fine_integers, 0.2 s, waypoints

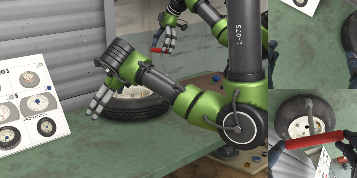R 662 -167 236, 3 43 -90, -95 30 11, 100, tips 0 -60 145, 12 63 146, -12 52 147. L 509 220 152, 59 0 -81, 28 -94 20, 126, tips 0 76 145, 12 -74 147, -12 -74 146. Base. Camera -344 849 505, 72 -63 -29, -66 -75 -4
66162,-16731,23596,-16363,22996,4908,10021,0,-6000,14518,1152,6254,14587,-1151,5207,14749,50910,21982,15220,28498,5020,9215,12610,0,7556,14515,1151,-7386,14673,-1151,-7368,14643,0,0,0

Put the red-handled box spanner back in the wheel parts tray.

64858,-25561,23479,-13878,25723,4513,8433,0,-4600,14618,1152,4354,14787,-1151,4707,14749,50900,21956,15233,28500,5023,9217,12610,0,7573,14492,1151,-7355,14661,-1152,-7360,14673,2,15,2
